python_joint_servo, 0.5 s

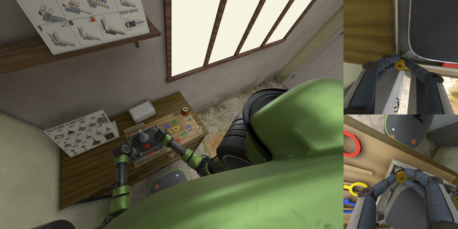R joints -25 -8 91 -27 -81 -91, 382 -100 880, -11 20 -97, -49 84 23, 16, tips 0 -17 145, 12 17 147, -12 15 146. L joints -10 -10 93 27 -81 91, 382 150 881, 2 23 -97, -8 -97 -23, 14, tips 0 18 146, 12 -10 146, -12 -17 146. Torso joints 829. Base. Camera 95 -32 1820, 47 -23 -85, -43 -90 0
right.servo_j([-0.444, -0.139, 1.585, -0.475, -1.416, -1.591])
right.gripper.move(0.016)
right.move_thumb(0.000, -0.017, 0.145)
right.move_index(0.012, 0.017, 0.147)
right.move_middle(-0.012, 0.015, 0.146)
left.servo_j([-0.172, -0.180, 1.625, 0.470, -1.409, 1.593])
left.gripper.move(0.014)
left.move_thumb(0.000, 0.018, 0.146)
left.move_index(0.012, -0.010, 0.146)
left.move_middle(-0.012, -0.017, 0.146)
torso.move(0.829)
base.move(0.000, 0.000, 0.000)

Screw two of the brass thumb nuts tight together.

right.servo_j([-0.423, -0.096, 1.543, -0.248, -1.846, -0.555])
right.gripper.move(0.001)
right.move_thumb(0.000, -0.011, 0.143)
right.move_index(0.012, 0.013, 0.146)
right.move_middle(-0.012, 0.011, 0.145)
left.servo_j([-0.184, -0.136, 1.579, 0.245, -1.850, 0.549])
left.gripper.move(0.000)
left.move_thumb(0.000, 0.006, 0.142)
left.move_index(0.012, -0.006, 0.144)
left.move_middle(-0.012, -0.013, 0.145)
